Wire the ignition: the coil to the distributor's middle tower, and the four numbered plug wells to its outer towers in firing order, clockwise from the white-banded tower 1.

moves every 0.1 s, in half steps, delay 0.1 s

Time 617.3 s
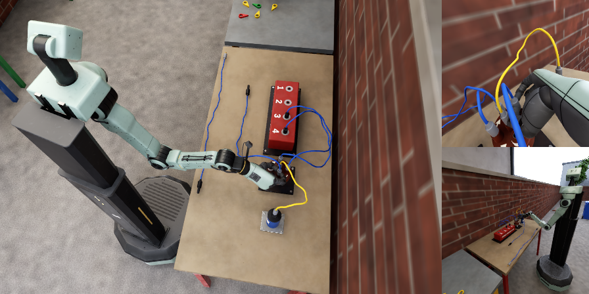C561 R543832402568561541550501414004t522539629i526571631m508554576r486552567e411837427

hold
hold
hold
hold
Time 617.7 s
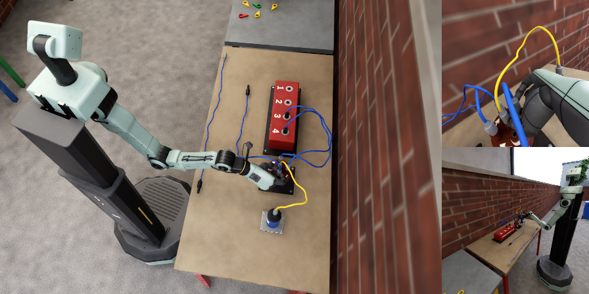C561 R543833402568561541551501414004t523539629i526571631m508554576r486552567e411837427

R500506500
R500510500
R500510500t503516492i502484490
R500508500t503520490i502481488
Rt503523488i502479486
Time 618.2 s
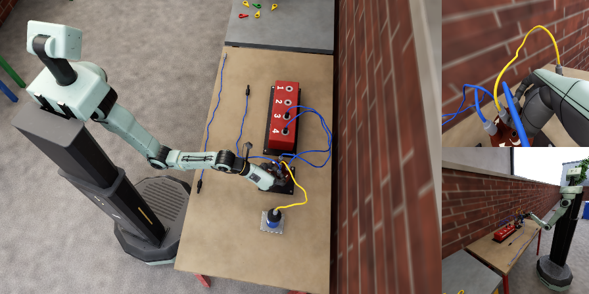C561 R543834402568561541551501414004t524539628i527571630m508554576r486552567e411837427

Rt503526486i499477484
Rt504529483i503474481
Rt505531480i507471479
hold
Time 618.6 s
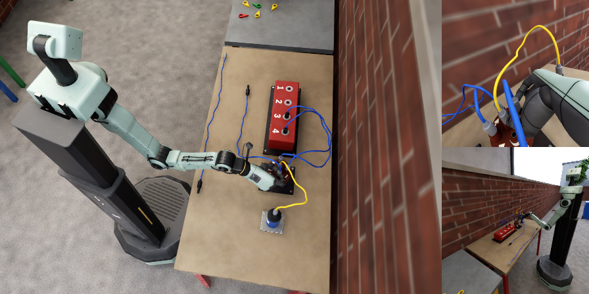C561 R543834401568561540551501414004t524539629i525571630m508554576r486552567e411837427

hold
hold
hold
hold
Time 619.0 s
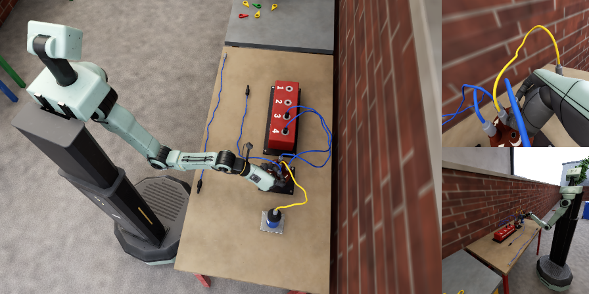C561 R543834401568561540551501414004t525539629i524571630m508554576r486552567e411837427

hold
hold
hold
hold
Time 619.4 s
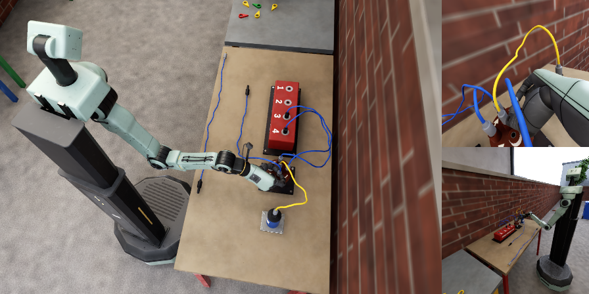C561 R543834401568561540551501414004t525539629i524571630m508554576r486552567e411837427

R497506507
R495510507
R495516509t502531479
R495526509
R495532509
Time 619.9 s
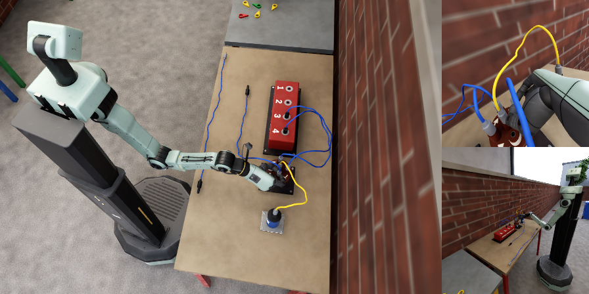C561 R543834401568561540550500414004t526540629i524572631m508554576r486552567e411837427

R495532507t501530480i507470477
R495532507
hold
R495522505
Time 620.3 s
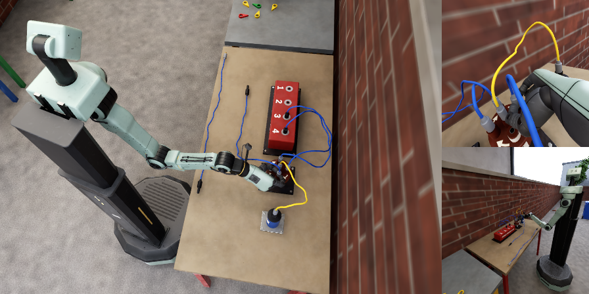C561 R543837402569561540551500414003t527542628i524573631m508554576r486552567e409837428

hold
hold
R498508502
R502496498
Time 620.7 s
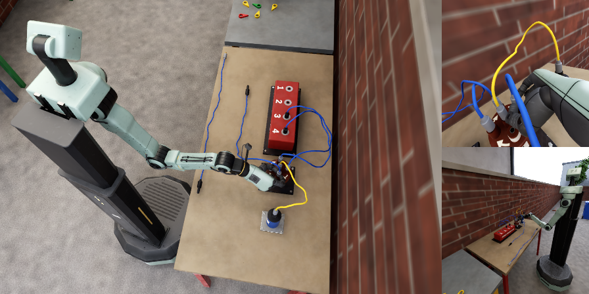C561 R543837402569561540551500414002t527542628i524573631m508554576r486552567e409837428

R502494498
hold
hold
hold
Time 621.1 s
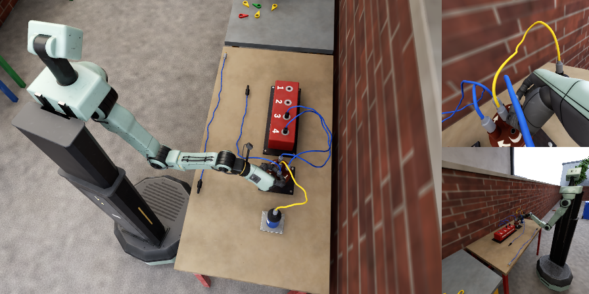C561 R543836402568562540551501414002t526542628i524573631m508554576r486552567e410837427

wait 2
R500498498t500516491i503482490
R500500500t501500500i500499500
Rt500499500i500501500
R500500500
